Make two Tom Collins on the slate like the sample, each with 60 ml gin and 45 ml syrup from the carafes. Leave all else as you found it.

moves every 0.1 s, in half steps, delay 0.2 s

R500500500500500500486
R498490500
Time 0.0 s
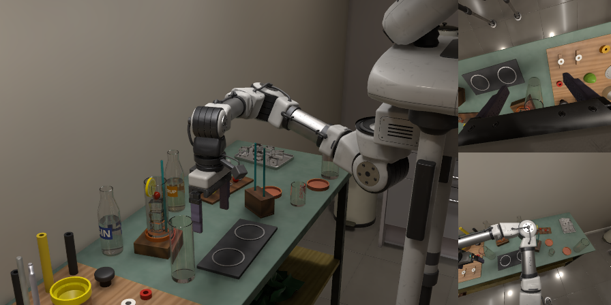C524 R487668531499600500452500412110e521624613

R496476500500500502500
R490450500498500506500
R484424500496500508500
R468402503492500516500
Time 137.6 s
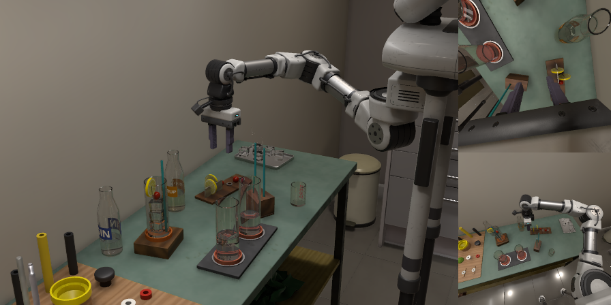C524 R493669643500600499421500562048e567621693

R520500614502508500500
R526500613502508500500
R532504611500508500500
R538510609500508500500
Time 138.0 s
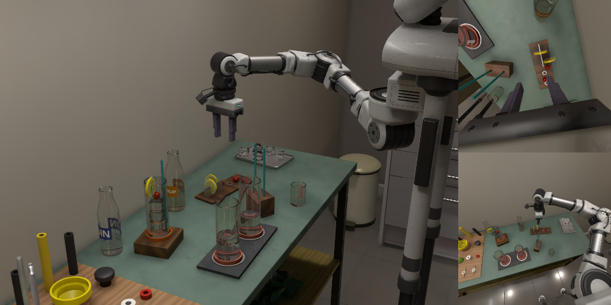C524 R497669666500600500425500566048e580623700

R542520605500506500500
R544530603500506500500
R544542599502508500500
R544550595502508500500
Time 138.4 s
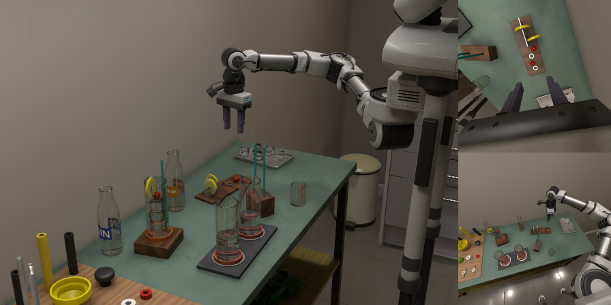C524 R506673688500600499428500570048e593627705

R546554591500508500500
R546554591500508500500
R548554591502508500500
R546552591502508500500
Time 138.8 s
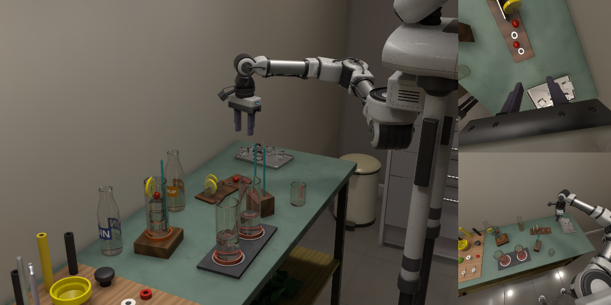C524 R515683707500600500432500574048e605633708

R544550585500506500500
R538546579500506500500
R529536559
R519522538502504500500
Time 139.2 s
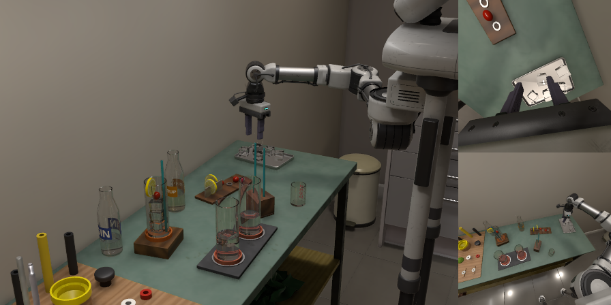C524 R524694725500600500436500577048e613639709

R510510518
hold
hold
hold
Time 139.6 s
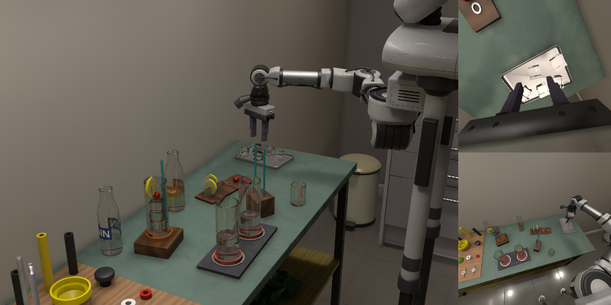C524 R527697730500600500437500578048e614640709

hold
R500512500
R500528500
R500550500498502500500
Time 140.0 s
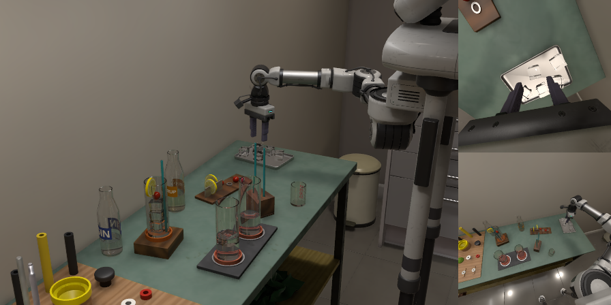C524 R527697730500600500437500578048e614641709

R500562500
R500560500500502500500
R500548500
R500536500
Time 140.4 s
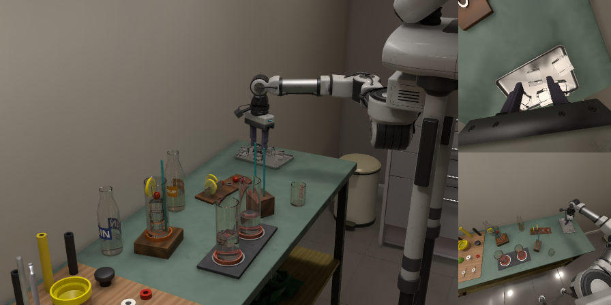C524 R527708730500600500438500578048e614646709

R500526500
R500514500
hold
hold
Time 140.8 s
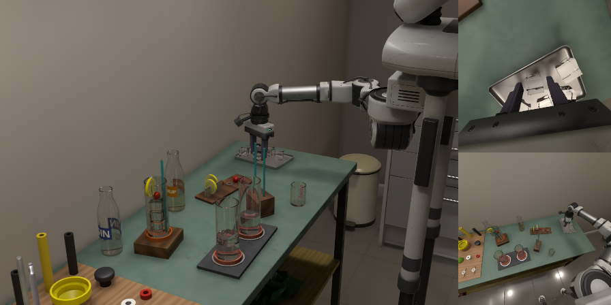C524 R527714730500600500438500578048e614648709

R500500500500500500477
hold
hold
hold
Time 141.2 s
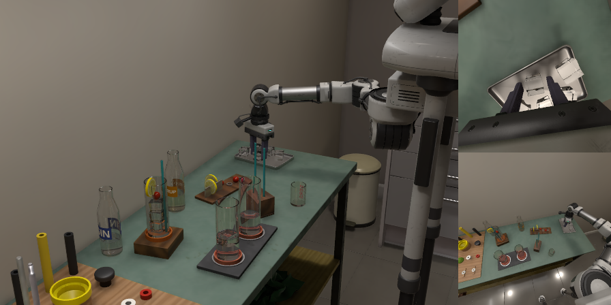C524 R527714730500600500438500578048e614649709

hold
hold
hold
hold
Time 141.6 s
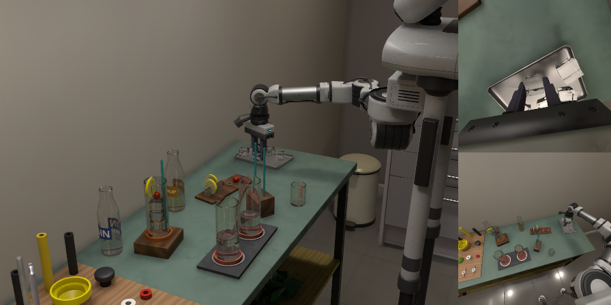C524 R527714730500600500438500578033e614649709

hold
hold
R500484500
R500466500
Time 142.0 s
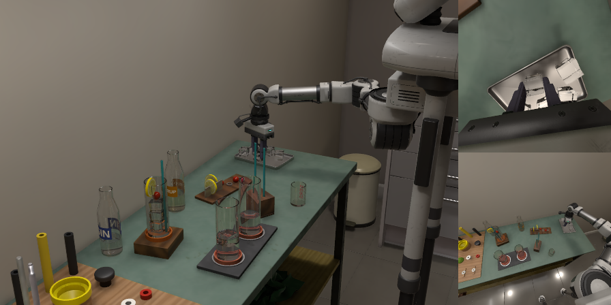C524 R527714730500600500438500578033e614649709

R498444496e500482500
R494432488500498500500e496476500
R483426464500496500500e486468500
R469428437500494500500e480458498
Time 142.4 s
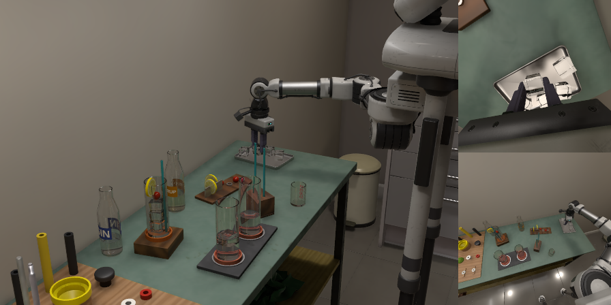C524 R526704729500600500438500578033e614645709

R460428421500492500500e468462497
R458428417500492498500e462460495
R456426415498492500500
R458428415498494500500
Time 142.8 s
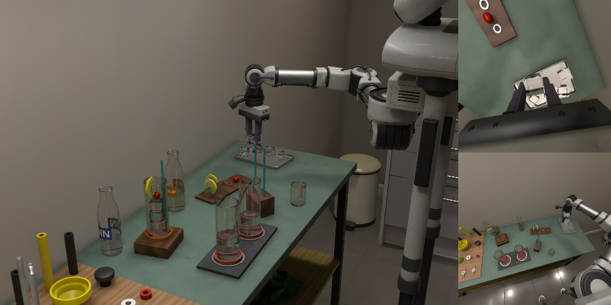C524 R519689715500600501434500575033e609637708

R458428415498494500500
R458430415500492500500
R458434411500492500500
R458442405500492500500
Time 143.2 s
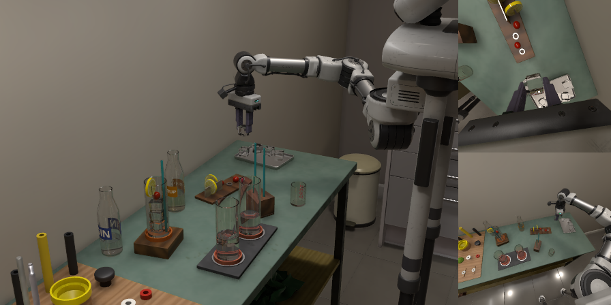C524 R510675697500600500431500572033e599629706

R458452399500492500500
R460464395500492500500
R464474391498492500500
R466482389498492500500
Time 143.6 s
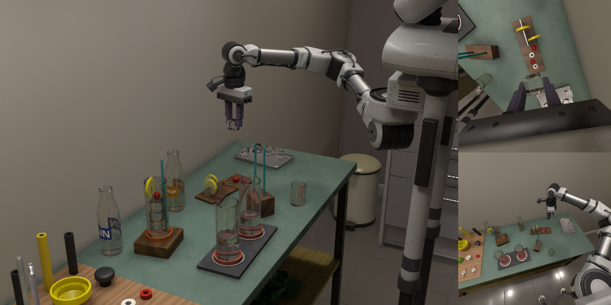C524 R502664677500600501427500568033e587622702

R468492387500492500500
R470498385500492500500
R472500383500494500500
R474500383498494500500
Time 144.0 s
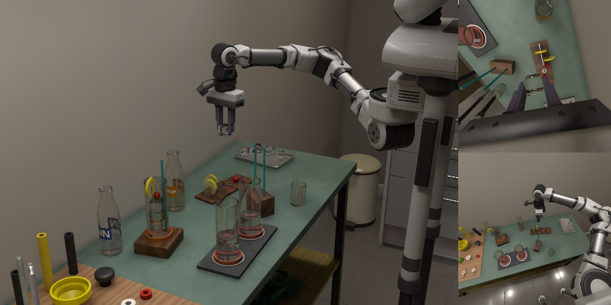C524 R495662654500600501423500564033e573618695

R478500384498492500500
R480500384500492500500
R484500384500492500500
R486500382500494500500
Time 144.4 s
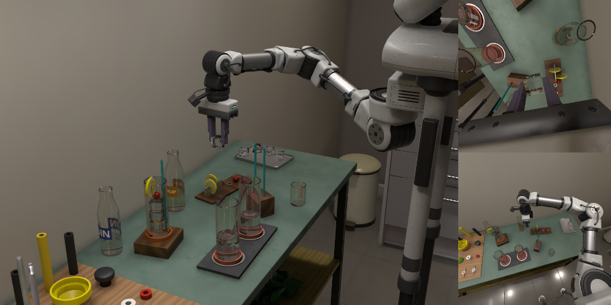C524 R490662630500600500420500560033e560616686

R490502382498494500500
R494502382500492500500
R502506382500492500500
R510508382500492500500
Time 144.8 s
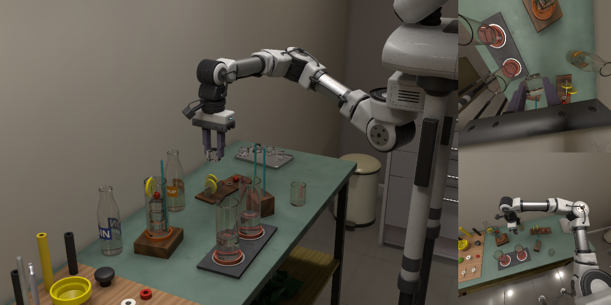C524 R488662606500600500417500556033e547614673

R516510384498492500500
R522512386498492500500
R528514393500494500500
R532514405500494500500
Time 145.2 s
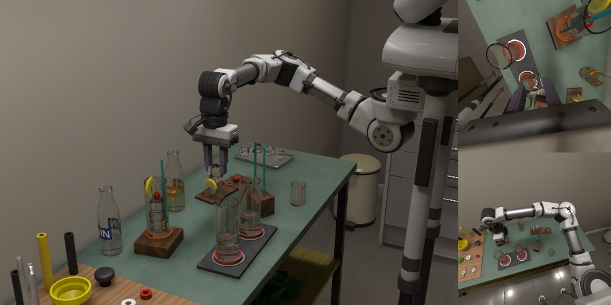C524 R491665582500600500414500551033e537614658

R525512429
R517510454498496500500
R508504478
hold
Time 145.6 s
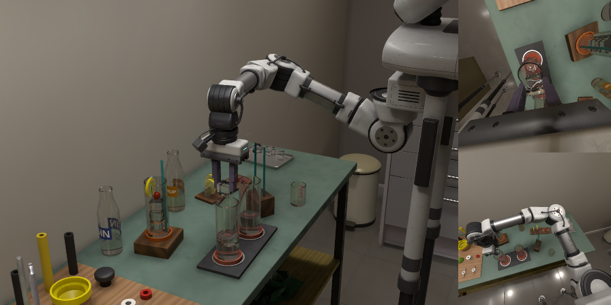C524 R496667567500600500412500548033e533614648

hold
hold
R500508500
R500516500
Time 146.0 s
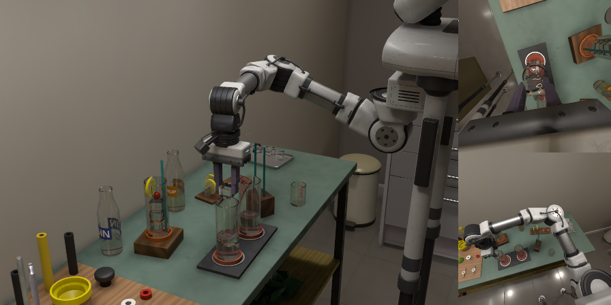C524 R496667566500600500412500547033e533614648

R500524500
R500526500
R500526500
R500520502500500500510
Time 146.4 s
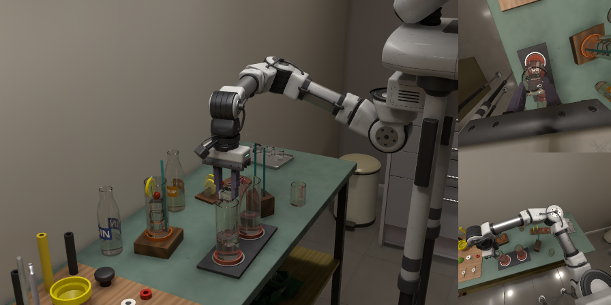C524 R496671565500600500412500547033e532616648

R500512500500500500509
hold
hold
hold
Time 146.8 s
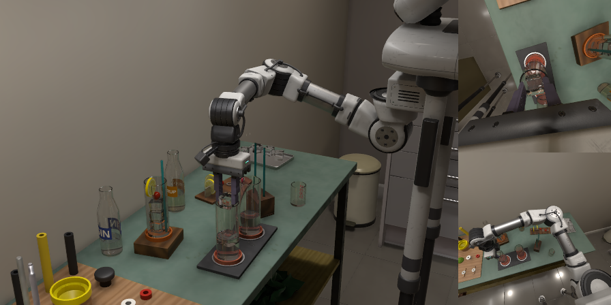C524 R496674566500600500412500547033e532617648

hold
hold
hold
hold
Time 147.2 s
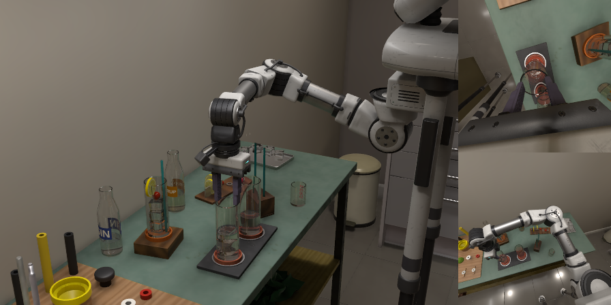C524 R496674566500600500412500547042e532617648

hold
hold
hold
hold
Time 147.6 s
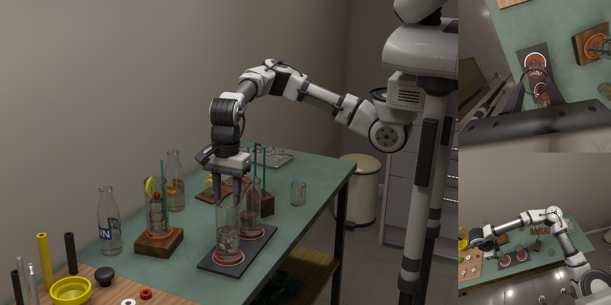C524 R496674566500600500412500547042e532617648

hold
hold
hold
R498488504
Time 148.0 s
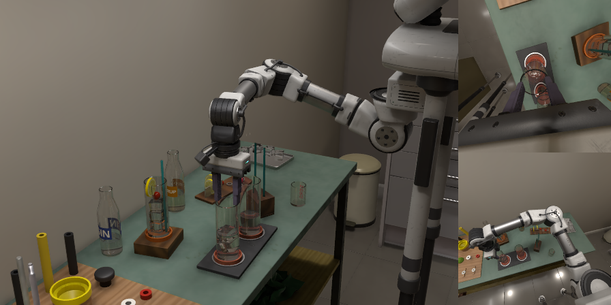C524 R496674566500600500412500547042e532617648

R498476510500502500506
R491472532500508500500
R483480560502514500500
R474490587500518500500e525502559
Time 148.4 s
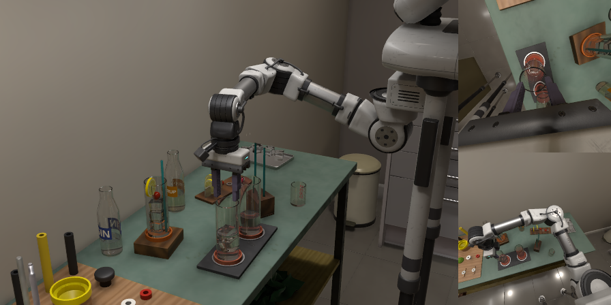C524 R496671567500600500412500548042e532616649

R472496601500520500500
R478500610500522500500
R488500612500524500500
R500500614500524500500
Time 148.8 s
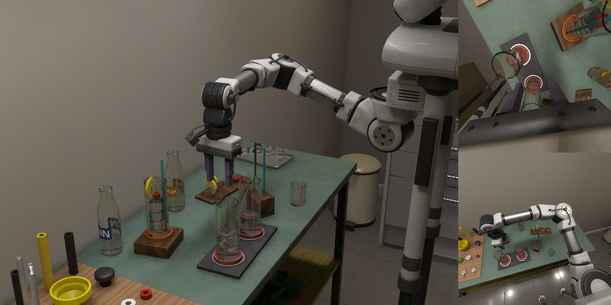C524 R490669588500600500421500561048e539616663

R510500614500524500500
R518500612502522500500
R522500610502522500500
R524500609500522500500
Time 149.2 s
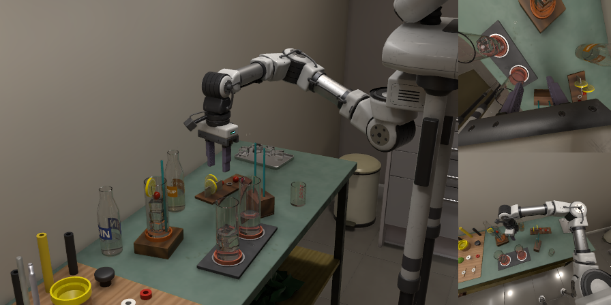C524 R492669611500600500432500573048e552616679

R526500611500524498500
R528500611500524498500
R530500609500524500500
R532500609502522500500
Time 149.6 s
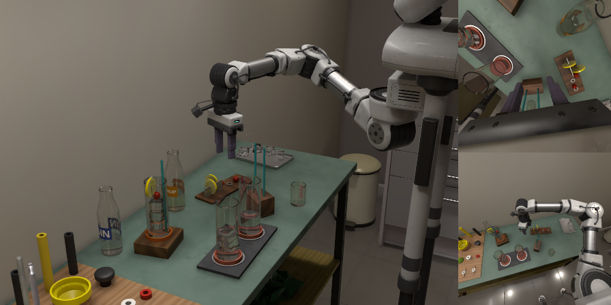C524 R497669634500600500445500584048e567616691

R534500609502522500500
R536500607500522498500
R538502607500524500500
R540504605500524500500
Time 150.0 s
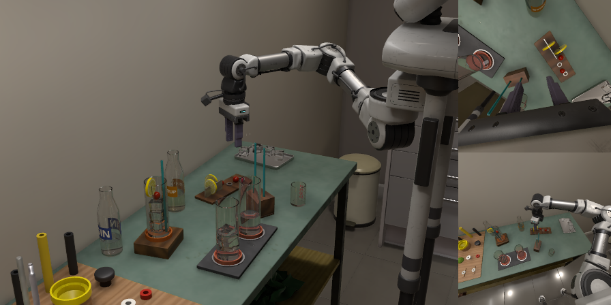C524 R504669656500600500459500591048e583617699

R544506603500522500500
R546512603500522498500
R548520601502524500500
R548528599502524500500
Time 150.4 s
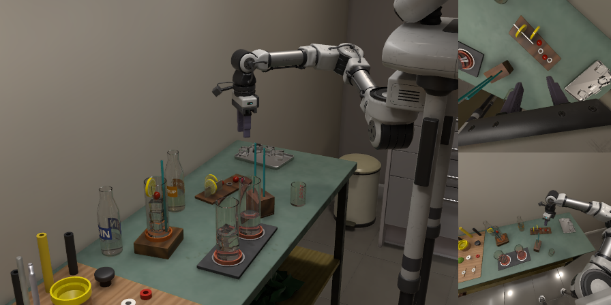C524 R513670677500600499475501597048e599619703

R550532595500524500500
R552538593500524500500
R554544589500524500500
R554548587502522498500
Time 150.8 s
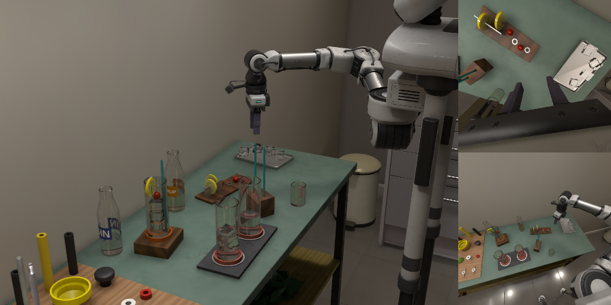C524 R524677697500600499492501600048e613623705

R554548587502522500500
R554550587500522500500
R554548585500524500500
R550546579500522500500
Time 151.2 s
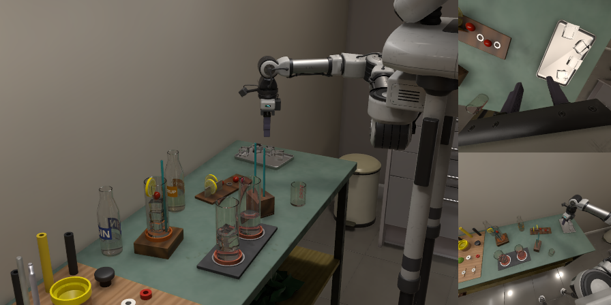C524 R534686712500600500506500600048e622627706

R547542573502520500500
R535532555502514500500
R523520534500508500500
R512508518500504500500
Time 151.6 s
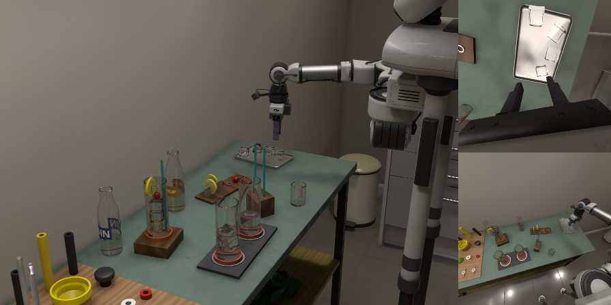C524 R545695729500600500521500598048e631633705

Re504508500
hold
hold
hold
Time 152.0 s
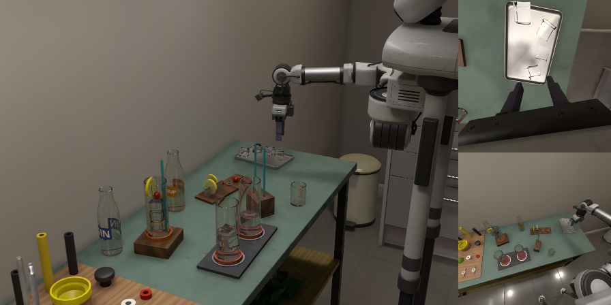C524 R546697731500600500523500597048e632634705

hold
R498500498
hold
hold
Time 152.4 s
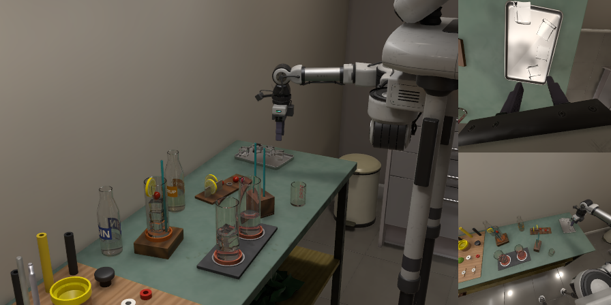C524 R546696731500600500523500597048e632634705

hold
R500512500
R500528500
R498550498500502500500
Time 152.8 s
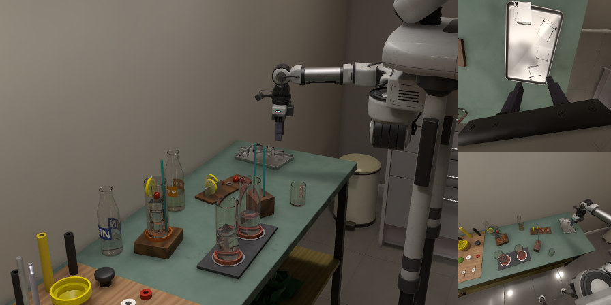C524 R546697731500600500523500597048e632634705

R498564498
R498560498500502500500
R500548500
R500534500
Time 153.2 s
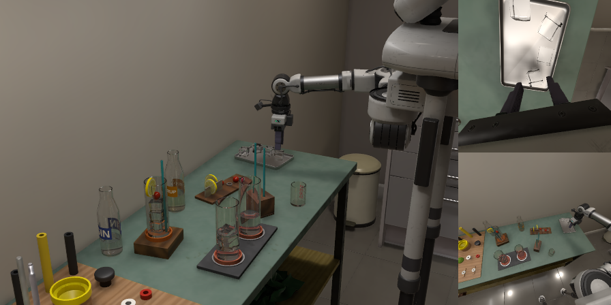C524 R546708731500600500524500597048e632640706

R502526500
R500514500
hold
hold
